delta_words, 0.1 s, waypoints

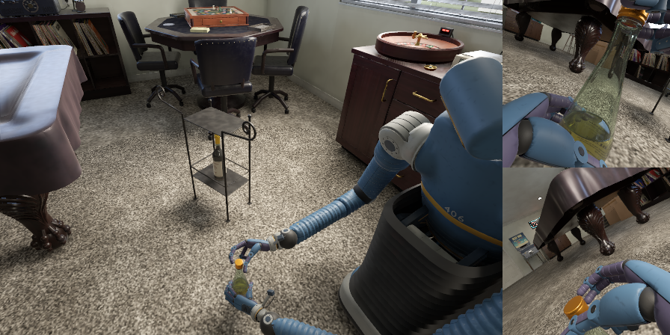R -42 986 660, -57 21 -79, -82 -7 57, 53, tips 15 10 144, 24 79 143, 6 77 142, -9 34 64. L -32 1162 677, -7 41 91, 99 11 3, 73, tips 14 -2 146, 23 -89 142, 6 -91 143, -10 -95 138. Camera 1270, 0 60 80, 100 0 0

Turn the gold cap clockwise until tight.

R right 2 up 1 ccw 16 close 2t500499500i500496500m500496500r500498506 L left 1 away 1 tipaway 0 close 15t500467501i498529495m500518496r500508500
